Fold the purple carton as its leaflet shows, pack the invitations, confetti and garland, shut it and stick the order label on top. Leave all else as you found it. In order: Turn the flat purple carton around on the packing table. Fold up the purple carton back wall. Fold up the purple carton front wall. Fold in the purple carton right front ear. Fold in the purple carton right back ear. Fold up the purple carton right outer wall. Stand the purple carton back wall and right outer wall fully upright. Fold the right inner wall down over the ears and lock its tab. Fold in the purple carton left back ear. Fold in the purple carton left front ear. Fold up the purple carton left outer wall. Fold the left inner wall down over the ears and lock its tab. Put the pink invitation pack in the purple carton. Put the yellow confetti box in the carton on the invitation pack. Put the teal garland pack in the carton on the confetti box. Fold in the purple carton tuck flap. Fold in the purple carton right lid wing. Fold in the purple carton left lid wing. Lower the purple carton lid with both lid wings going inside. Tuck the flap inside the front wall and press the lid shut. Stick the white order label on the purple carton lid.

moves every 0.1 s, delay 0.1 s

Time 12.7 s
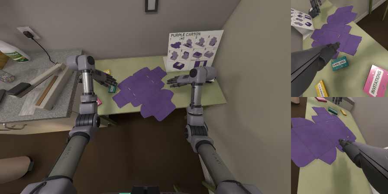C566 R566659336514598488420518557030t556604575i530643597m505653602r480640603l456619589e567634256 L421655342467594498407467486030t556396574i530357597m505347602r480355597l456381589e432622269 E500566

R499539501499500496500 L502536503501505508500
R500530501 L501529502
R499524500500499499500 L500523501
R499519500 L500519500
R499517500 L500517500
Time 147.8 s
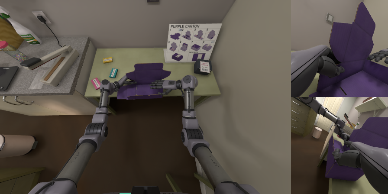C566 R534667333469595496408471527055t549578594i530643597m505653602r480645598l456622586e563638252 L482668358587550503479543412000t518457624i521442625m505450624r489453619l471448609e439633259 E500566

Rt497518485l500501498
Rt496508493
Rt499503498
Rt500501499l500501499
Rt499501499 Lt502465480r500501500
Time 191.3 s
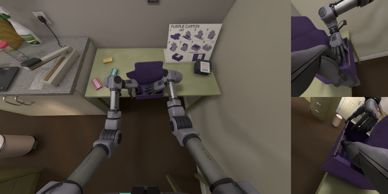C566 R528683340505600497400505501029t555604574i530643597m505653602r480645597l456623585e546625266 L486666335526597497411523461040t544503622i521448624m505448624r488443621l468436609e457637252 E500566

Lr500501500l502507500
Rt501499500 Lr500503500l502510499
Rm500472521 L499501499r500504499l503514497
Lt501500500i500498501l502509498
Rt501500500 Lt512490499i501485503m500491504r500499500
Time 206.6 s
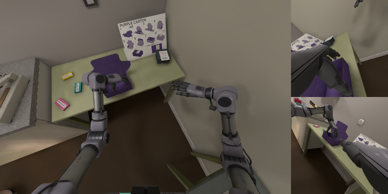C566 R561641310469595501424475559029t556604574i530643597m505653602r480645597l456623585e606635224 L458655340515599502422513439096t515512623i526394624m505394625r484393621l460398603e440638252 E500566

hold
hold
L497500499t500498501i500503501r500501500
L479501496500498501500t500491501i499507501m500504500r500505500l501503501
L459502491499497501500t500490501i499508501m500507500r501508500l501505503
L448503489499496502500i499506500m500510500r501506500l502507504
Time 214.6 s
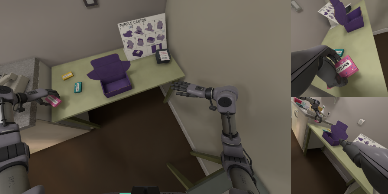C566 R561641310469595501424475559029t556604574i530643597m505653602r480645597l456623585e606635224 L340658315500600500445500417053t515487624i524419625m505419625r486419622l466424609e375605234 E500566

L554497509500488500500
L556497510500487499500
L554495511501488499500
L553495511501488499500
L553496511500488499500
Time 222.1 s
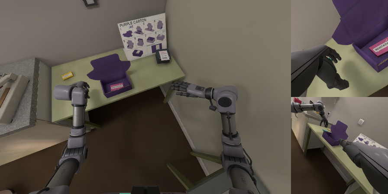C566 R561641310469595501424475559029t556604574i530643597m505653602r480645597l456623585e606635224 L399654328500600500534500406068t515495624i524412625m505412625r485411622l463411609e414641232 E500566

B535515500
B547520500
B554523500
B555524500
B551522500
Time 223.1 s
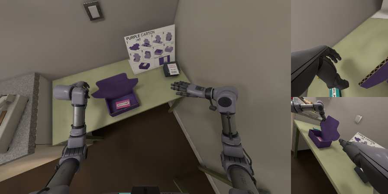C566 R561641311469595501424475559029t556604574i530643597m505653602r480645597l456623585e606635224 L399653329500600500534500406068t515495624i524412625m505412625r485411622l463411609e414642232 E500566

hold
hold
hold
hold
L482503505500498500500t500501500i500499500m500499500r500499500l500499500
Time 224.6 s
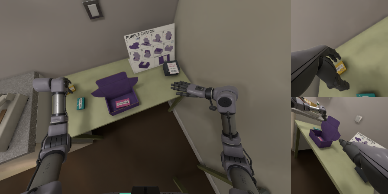C566 R561641310469595501424475559029t556604574i530643597m505653602r480645597l456623585e606635224 L358659342501600499551499414076t515499624i525408625m505407625r485407622l462408608e399627245 E500566

L458505513501495501500
L473503509500497501500
L490501504
L500501501
hold
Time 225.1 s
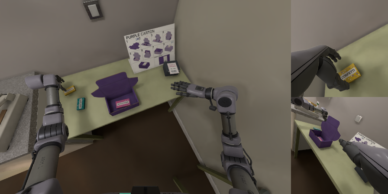C566 R561641310469595501424475559029t556604574i530643597m505653602r480645597l456623585e606635224 L344661346500600500556500417076t515499624i525408625m505407625r485407622l462408608e398617256 E500566

L500502500
L499511500500499500500
L498523500
L498529500500499500500
L499528500500499500500
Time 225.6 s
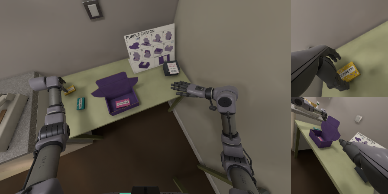C566 R561641310469595501424475559029t556604574i530643597m505653602r480645597l456623585e606635224 L343667346500600499556500417076t515499624i525408625m505407625r485407622l462408608e399617256 E500566

L500523500
L500517500
L499513500
L500512500
L500508500
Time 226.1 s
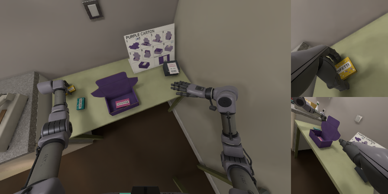C566 R561641310469595501424475559029t556604574i530643597m505653602r480645597l456623585e606635224 L343677346500600499557499418076t515499624i525408625m505407625r485407622l462408608e402616260 E500566

hold
hold
L500500500
Lt500499500i500503500m500502500r500501500l501506502
Lt500496500i499506500m500505500r500505500l502510502
Li499506500m500505500
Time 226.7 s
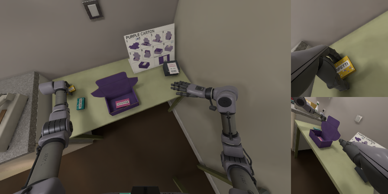C566 R561641310469595501424475559029t556604574i530643597m505653602r480645597l456623585e606635224 L343678346500600500557500418074t515498624i524409625m505408625r485408622l463411609e403616261 E500566

Lt500496500i499506500m500505500r500505500
Lt500496500i499506500m500505500r500505500l501503500
Lt500496500i499506500m500505500r500505500l501503500
Lt500496500i499505500m500505500r500505500
Lt500496500i500505500m500505500r500505500l501503500
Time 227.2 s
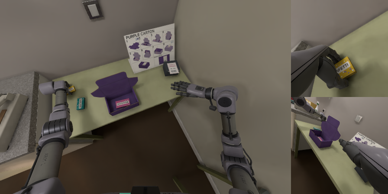C566 R561641310469595501424475559029t556604574i530643597m505653602r480645597l456623585e606635224 L343678346500600500557500418059t515492624i524419625m505417625r486416622l465420610e403616261 E500566

Lt500496500i500505500m500505500r500505500
Lt500501500i500500501m500505500r500505500l501503500
Li500499500m500505500r500505500
Lt500496500i500502500m500499500r501506500l501504500
Lt500490500i500504500m500499500r500504500
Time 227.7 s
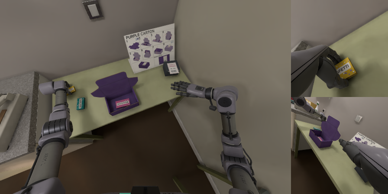C566 R561641310469595501424475559029t556604574i530643597m505653602r480645597l456623585e606635224 L343678346500600500557500418055t515493624i523422626m505423625r487423622l466424610e403616261 E500566

Lt501486499i500506499m500501499r500502499
Lr500503499
Lt500487499i499507499m500504500l500501500
Lm500504500r500503500l500502500
hold
Lm500503499
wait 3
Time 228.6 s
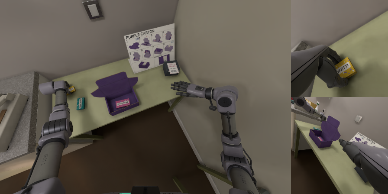C566 R561641310469595501424475559029t556604574i530643597m505653602r480645597l456623585e606635224 L343678346500600500557500418050t515489624i523424625m505423625r487423622l467428610e403616261 E500566

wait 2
L500499500
L500493500
L499484500
L499473500
L500466500
L500461500
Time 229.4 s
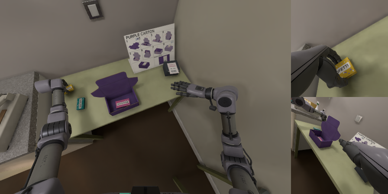C566 R561641310469595501424475559029t556604574i530643597m505653602r480645597l456623585e606635224 L343671346500600500557500418050t515489624i523424625m505423625r487423622l467428610e401617258 E500566

L500463500
L500475500
hold
hold
hold
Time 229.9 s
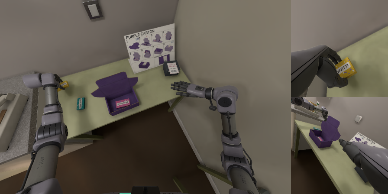C566 R561641310469595501424475559029t556604574i530643597m505653602r480645597l456623585e606635224 L343658346500600500557500418050t515489624i523424625m505423625r487423622l467428610e398616256 E500566

B499499500
B491496498
B478491493
B463485489
B452480486
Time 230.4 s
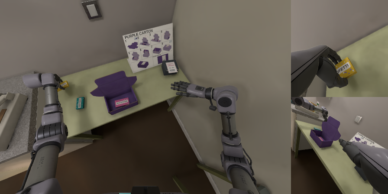C566 R561641311469595501424475559029t556604574i530643597m505653602r480645597l456623585e605635226 L343658347500600500557500418050t515489624i523424625m505423625r487423622l467428610e397616257 E500566

B448478485
B452480486
B462484489
B477490493
hold
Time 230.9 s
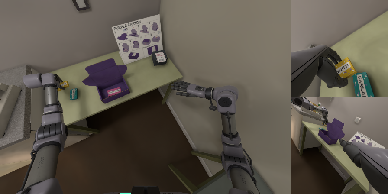C567 R562641310469595501424475560029t556604574i530643597m505653602r480645597l456623585e605635226 L343659346500600499557499418050t515489624i523424625m505423625r487423622l467428610e397616258 E500566

hold
hold
hold
hold
hold
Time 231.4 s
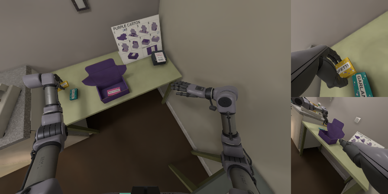C566 R561641310469595501424475559029t556604574i530643597m505653602r480645597l456623585e606635224 L343658346500600500557500418050t515489624i523424625m505423625r487423622l467428610e398616256 E500566

hold
hold
hold
L516498487500501500500
L532496474500503500500
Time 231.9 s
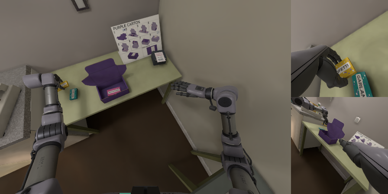C566 R561641310469595501424475559029t556604574i530643597m505653602r480645597l456623585e606635224 L343658346500600500557500418050t515489624i523424625m505423625r487423622l467428610e398616256 E500566

L542498464500504500500
L542497465500504499500
L542495467500503499500
L541495467500503499500
L542496466500504499500
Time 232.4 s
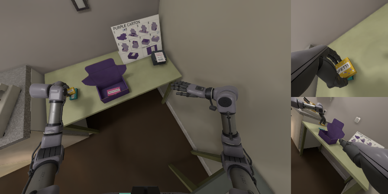C566 R561641310469595501424475559029t556604574i530643597m505653602r480645597l456623585e606635224 L364656329499600500552501415050t515489624i523424625m505423625r487423622l467428610e393629232 E500566

L543496465499504499500
L543496470499504499500
L545497477500504499500
L548498490500505499500
L551498504499505499500
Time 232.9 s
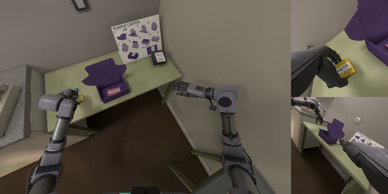C566 R561641310469595501424475559029t556604574i530643597m505653602r480645597l456623585e606635224 L386654314499600501546501411050t515489624i523424625m505423625r487423622l467428610e392633215 E500566

L550499517499505499500
L549499524500505500500
L547500525500506500500
L547500524500505500500
L547500524500505500500
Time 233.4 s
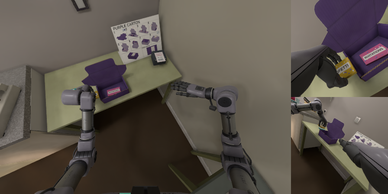C566 R561641310469595501424475559029t556604574i530643597m505653602r480645597l456623585e606635224 L411654323500600500538500407050t515489624i523424625m505423625r487423622l467428610e424646229 E500566

L547500525500505500500
L547500525500505500500
L544502525500505500500
L535510527500505500500
L521521527
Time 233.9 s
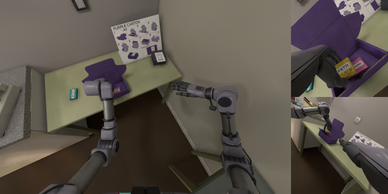C566 R561641310469595501424475559029t556604574i530643597m505653602r480645597l456623585e606635224 L435655336500600500530500404050t515489624i523424625m505423625r487423622l467428610e453644242 E500566

L508535519500501500500
L501545509
L498537501
L498520499
L499510500
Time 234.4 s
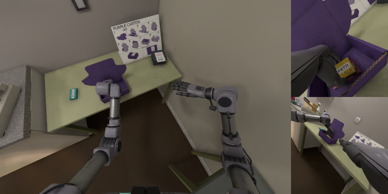C566 R561641310469595501424475559029t556604574i530643597m505653602r480645597l456623585e606635224 L438671342500600499528499404050t515489624i523424625m505423625r487423622l467428610e456643243 E500566

L499508500
L499506499
hold
hold
hold
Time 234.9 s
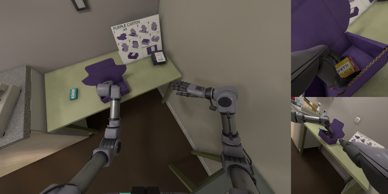C566 R561641310469595501424475559029t556604574i530643597m505653602r480645597l456623585e606635224 L438674342500600500528500404050t515489624i523424625m505423625r487423622l467428610e455644241 E500566

L500500500
Lt500491499i500505499m500502500
Lt500497500i500502500m500501500r500501500
Lt500501500i500499500m500499500r500499500
Ll500499500
Li500499500m500499500r500499500l500498500
Lt500501500i500499500m500499500r500499500
Lt500503500i500497500m500497500r500497500l499496500
Lt500506500i501492500m500492500r499492500l498492500
Lt500504500i501492500r499492500l498489500
Lt500501500l498490500
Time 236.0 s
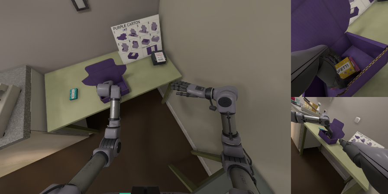C566 R561641310469595501424475559029t556604574i530643597m505653602r480645597l456623585e606635224 L438674342500600500528500404060t515494624i524419626m505418625r486418622l466423610e455644241 E500566

Lt500498500
Lt500497500
Ll500499500
Ll500500499
L500496500
L500478500
